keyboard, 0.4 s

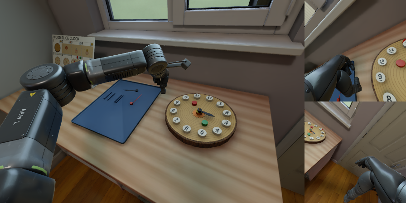R 432 106 -87, 0 100 1, 47 -1 88, 96, tips 15 -12 123, 21 106 124, 4 106 125, -13 107 122, -28 104 102. L 21 379 523, -1 100 0, -18 0 -98, 12, tips 18 -28 106, 17 -66 107, 7 -43 74, -10 -40 66, -22 -39 59. Base. Head 29 30. Camera 468, -6 65 76, 100 10 0

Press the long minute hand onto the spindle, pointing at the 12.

L> a90 f16 w72 q7 x1
